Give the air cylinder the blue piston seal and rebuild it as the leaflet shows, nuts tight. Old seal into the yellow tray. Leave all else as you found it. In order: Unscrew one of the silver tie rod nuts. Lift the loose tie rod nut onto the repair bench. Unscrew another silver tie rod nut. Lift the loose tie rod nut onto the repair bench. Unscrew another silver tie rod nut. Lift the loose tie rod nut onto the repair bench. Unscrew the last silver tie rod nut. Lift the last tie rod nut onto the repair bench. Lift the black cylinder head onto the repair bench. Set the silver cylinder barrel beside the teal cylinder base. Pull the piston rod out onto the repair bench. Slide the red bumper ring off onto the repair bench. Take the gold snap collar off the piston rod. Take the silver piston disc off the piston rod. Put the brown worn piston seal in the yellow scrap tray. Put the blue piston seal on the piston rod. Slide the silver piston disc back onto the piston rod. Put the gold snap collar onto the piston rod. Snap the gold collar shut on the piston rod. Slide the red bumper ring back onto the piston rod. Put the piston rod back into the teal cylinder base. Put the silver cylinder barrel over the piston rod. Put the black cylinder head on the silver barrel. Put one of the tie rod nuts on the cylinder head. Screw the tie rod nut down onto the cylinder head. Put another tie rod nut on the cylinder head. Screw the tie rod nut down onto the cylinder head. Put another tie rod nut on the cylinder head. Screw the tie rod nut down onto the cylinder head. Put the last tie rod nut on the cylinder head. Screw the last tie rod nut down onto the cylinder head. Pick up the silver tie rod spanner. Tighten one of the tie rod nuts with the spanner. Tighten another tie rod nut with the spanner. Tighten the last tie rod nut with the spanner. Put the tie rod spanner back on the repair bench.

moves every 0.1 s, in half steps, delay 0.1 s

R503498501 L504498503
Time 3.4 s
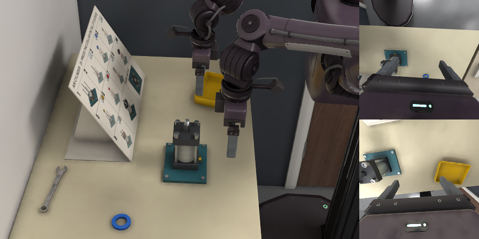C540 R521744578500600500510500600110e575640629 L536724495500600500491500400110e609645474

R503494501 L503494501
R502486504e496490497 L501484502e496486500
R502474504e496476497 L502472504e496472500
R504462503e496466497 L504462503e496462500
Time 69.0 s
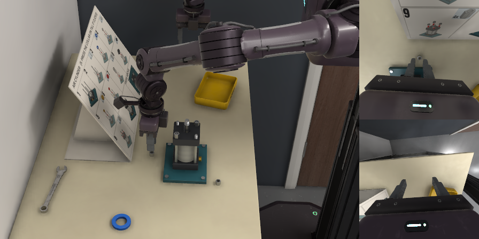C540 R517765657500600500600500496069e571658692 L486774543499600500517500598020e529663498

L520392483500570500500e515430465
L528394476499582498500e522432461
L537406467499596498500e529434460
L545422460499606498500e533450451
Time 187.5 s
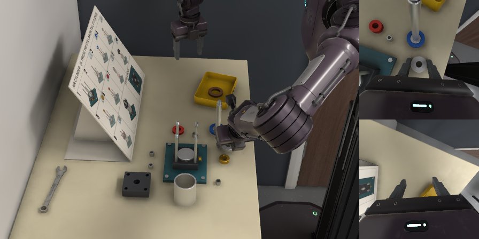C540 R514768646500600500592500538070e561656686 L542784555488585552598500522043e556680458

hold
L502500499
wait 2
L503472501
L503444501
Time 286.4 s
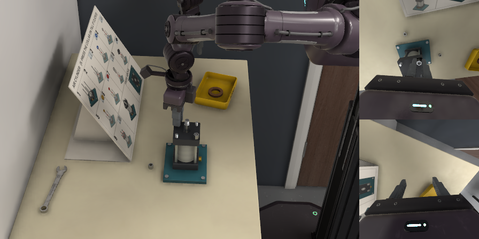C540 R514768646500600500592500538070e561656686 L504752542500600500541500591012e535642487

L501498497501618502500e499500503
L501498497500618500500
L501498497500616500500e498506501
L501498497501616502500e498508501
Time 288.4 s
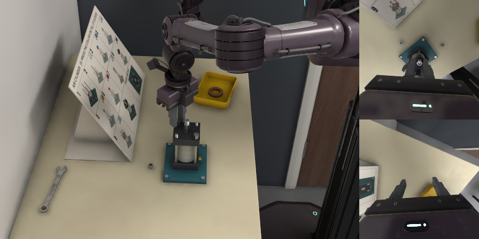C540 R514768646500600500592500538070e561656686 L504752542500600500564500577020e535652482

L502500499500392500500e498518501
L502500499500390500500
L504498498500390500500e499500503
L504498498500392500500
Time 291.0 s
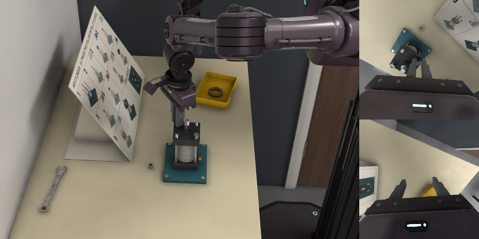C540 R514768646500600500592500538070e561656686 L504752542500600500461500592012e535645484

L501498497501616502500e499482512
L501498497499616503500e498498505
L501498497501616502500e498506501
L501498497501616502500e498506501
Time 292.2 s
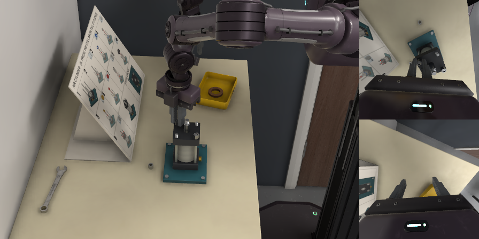C540 R514768646500600500592500538070e561656686 L504753542500600501577500436012e535640488

L501498497498526501500
hold
hold
hold
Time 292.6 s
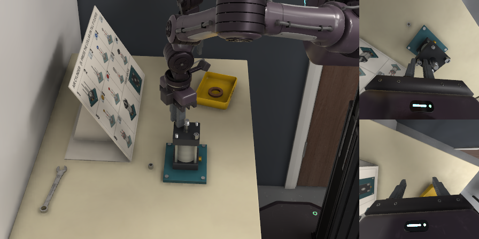C540 R514768646500600500592500538070e561656686 L504752542500600500554500416022e535638489

L504500498
hold
hold
hold
L504478498500488500500
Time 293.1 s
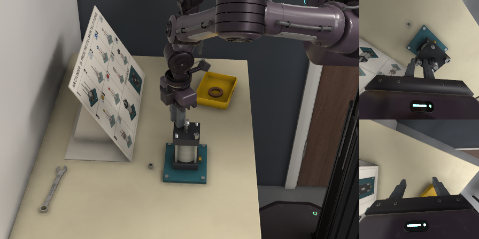C540 R514768646500600500592500538070e561656686 L504753542500600500554500416020e535638489

L501458497500470500500
L494454494500440500500
L488462490502410499500
L478466484502396499500
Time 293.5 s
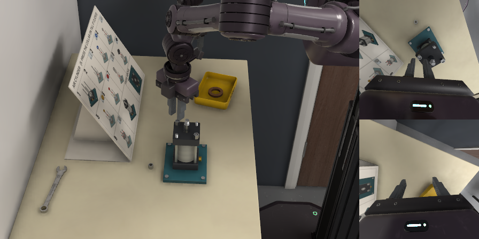C540 R514768646500600500592500538070e561656686 L503745541500600500579500439020e536636487

L471472479500394500500
L468484478500396500500
L467498477500396500500e495520498
L465516476500394500500
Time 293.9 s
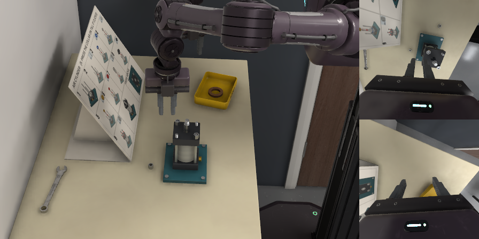C540 R514768646500600500592500538070e561656686 L496740537500600501599500515020e537639482

L465538478500396500500
L469566480500400500500
L475586484500406500500
L483596489499418503500
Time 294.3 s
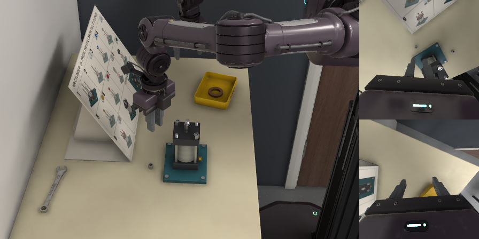C540 R514768646500600500592500538070e561656686 L489751532501600500559499581020e535648482

L489600492499432503500
L495598496501442502500
L499588498501454502500
L502554499500474500500
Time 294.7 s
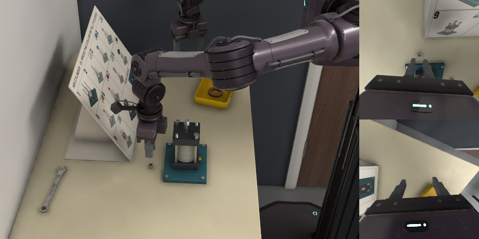C540 R514768646500600500592500538070e561656686 L486773531500600500512500599020e533664486

hold
hold
L504498498501500502500
hold
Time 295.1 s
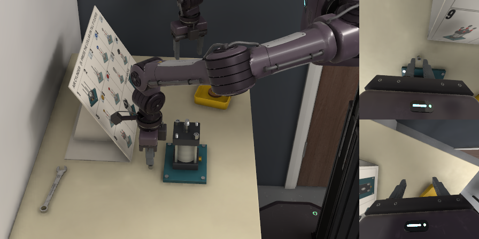C540 R514768646500600500592500538070e561656686 L486778531500600500505500600020e532669487

hold
hold
hold
L503498501
hold
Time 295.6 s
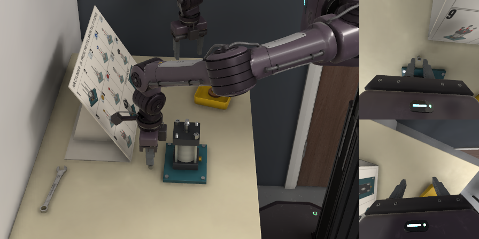C540 R514768646500600500592500538070e561656686 L486778531500600501505499600020e532669487

hold
hold
L504512498
L504524498
L504530498
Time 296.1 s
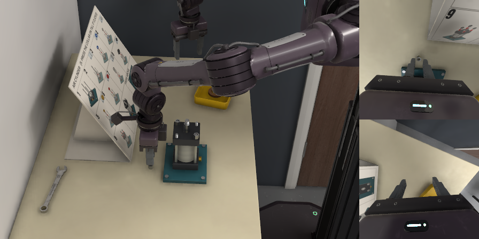C540 R514768646500600500592500538070e561656686 L486779531500600501505499600020e532670487

L502526499e496512518
L504516498
hold
hold
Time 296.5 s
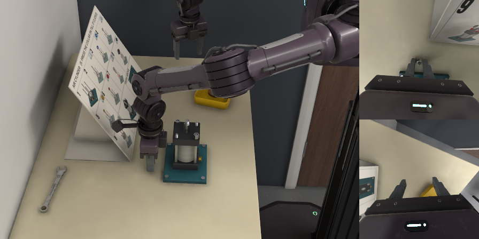C540 R514768646500600500592500538070e561656686 L486785531500600501505499600020e532672490

L502498499500500500480
hold
hold
hold
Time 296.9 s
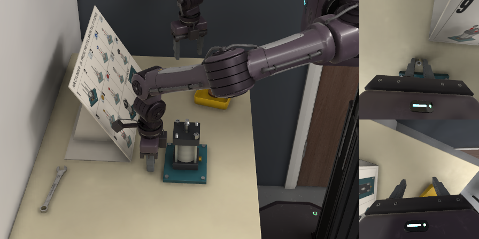C540 R514768646500600500592500538070e561656686 L486785531500600500505500600020e532672490

hold
hold
hold
hold
L501480481500478500500
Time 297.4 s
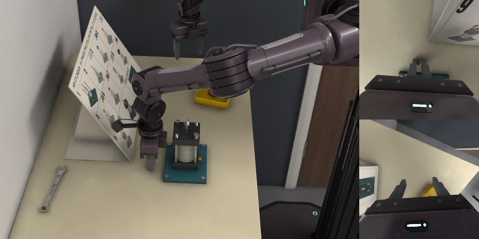C540 R514768646500600500592500538070e561656686 L486785531500600500505500600012e532672490

L499462464500454500500
L502450453500428500500
L510444450500408500500
L516436458500398500500
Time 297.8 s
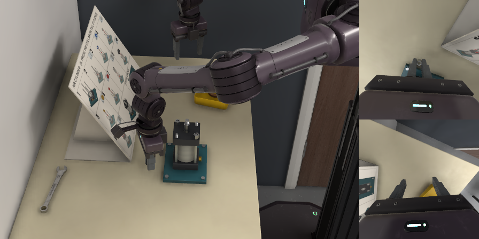C540 R514768646500600500592500538070e561656686 L486776524500600500463500593012e535670482

L522432468500396500500e521484459
L526430481499396498500e519484467
L530430493501396497500e517482473
L532432501502396499500e509462482
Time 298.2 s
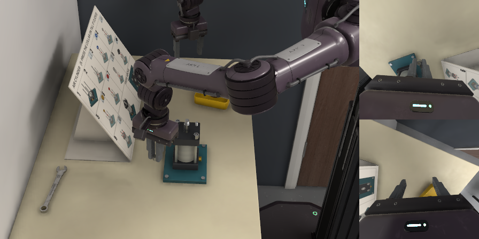C540 R514768646500600500592500538070e561656686 L491761518499600500407499538012e541667471

Re494498494 L532436510500396500500e503438494
L536444517499396498500e498428505
L535452522501396497500e500446504
L530462527502396499500e498466508
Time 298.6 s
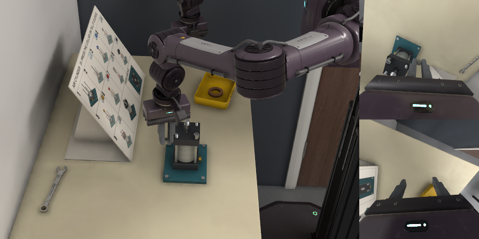C540 R514767646500600500592500538070e561656686 L498748520499600500408499460012e544655467

L530478527501396497500e495472512
L525492525499394498500e489486517
L519504526500400500500e489506513
L511522521502426499500e487520514
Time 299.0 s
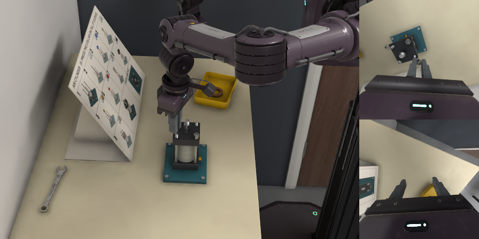C540 R514767646500600500592500538070e561655685 L503744526500600500464500407012e543649469

L507530512502454499500
L503520505501478502500
hold
L504498498500498500500
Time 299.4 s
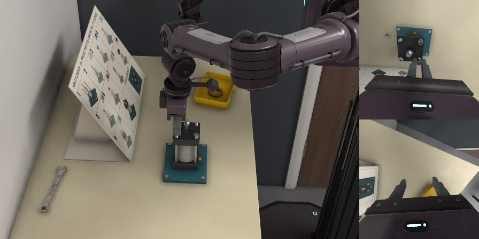C540 R513768646500600500592500538070e561655685 L504749529500600500494500400012e541652471

L504498498
hold
L502500499
L500504500
L499510498
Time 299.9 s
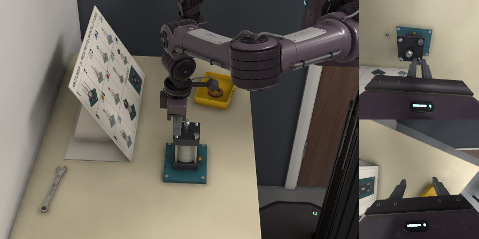C540 R514768646500600500592500538070e561655685 L504749529500600500495500400012e541653471

L499514498
L502514499
hold
hold
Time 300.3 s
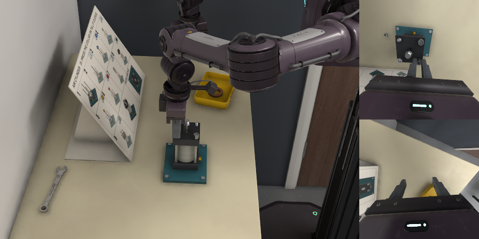C540 R514768646500600500592500538070e561655685 L504752529500600500495500400012e541654471

hold
L502502499500550500500
L502502499501600502500e495482512
L502502499501616502500
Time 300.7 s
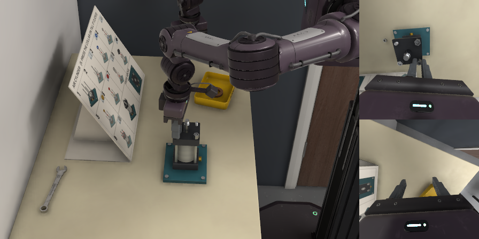C540 R514768646500600500592500538070e561655685 L504752529500600500469500405012e540654472

L502502499500618500500
L502502499498618501500e495480512
L502502499499618503500
L501502497500618500500e495476516
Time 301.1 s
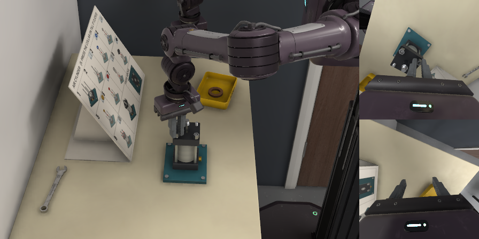C540 R514768646500600500592500538070e561655685 L504752529500600500407500465012e540649473

L501502497500618500500
L501502497499618503500e496494509
L499502498501618502500
L499502498501618502500e497504504
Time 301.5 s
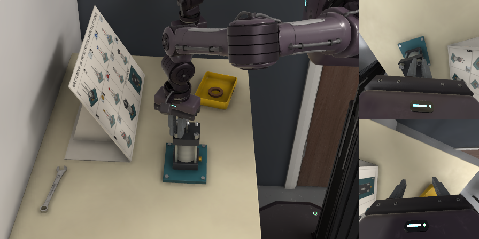C540 R514767646500600500592500538070e561655685 L504752529500600500414500551012e540645475

L499502498501618502500
L499502498501618502500e498506501
L499502498499618503500
L499502498501618502500e498506501
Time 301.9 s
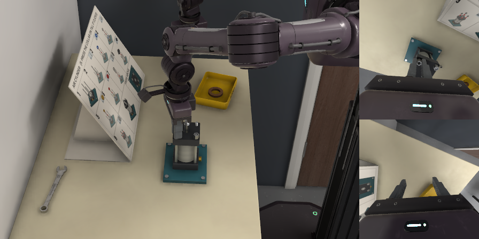C540 R514768646500600500592500538070e561655685 L504752529500600500487500599012e540644476

L500502500501618502500
L500502500501618502500e496510502
L500502500501618502500
L500502500501618502500e498506501
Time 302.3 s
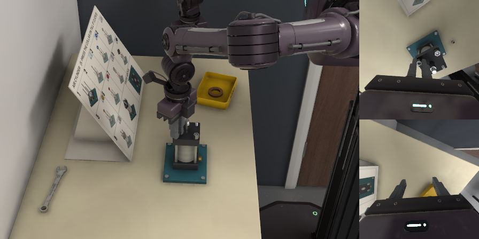C540 R514767646500600500592500538070e561655685 L504752529500600500569500572012e540645475

L500502500500618500500
L500502500500618500500e496508502
L500502500501618502500
L500502500500618500500
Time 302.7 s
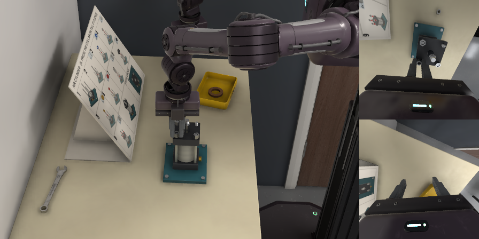C540 R514767646500600500592500538070e561655685 L504752529500600500600500491012e540645475

L500502500500610500510
L500502500500568500508
L500502500500524500500
hold
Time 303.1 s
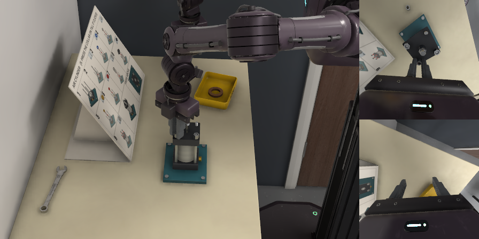C540 R514768646500600500592500538070e561655685 L504752529500600500575500434012e539642477

hold
hold
L504498498501494502500
L504496498501454502500
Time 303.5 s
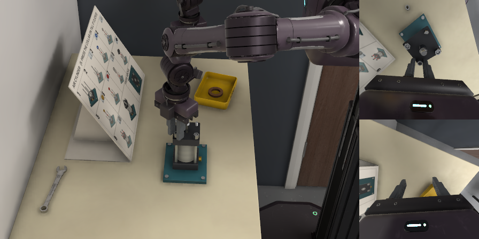C540 R513768646500600500592500538070e561655685 L503753529500600500575500434020e539642477

L504496500500412500500
L504498498500394500500
L502500499500392500500e499520494
L501500497500390500500
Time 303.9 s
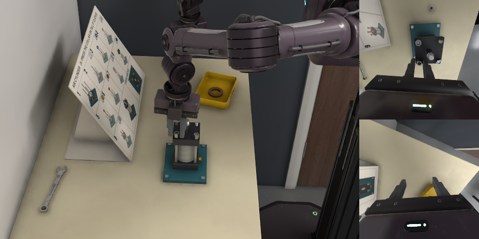C540 R514768646500600500592500538070e561655685 L504752529500600500600500493020e540646475

L502498499500390500500
L504498498500392500500
L502498499500392500500e501518493
L503498501500392500500
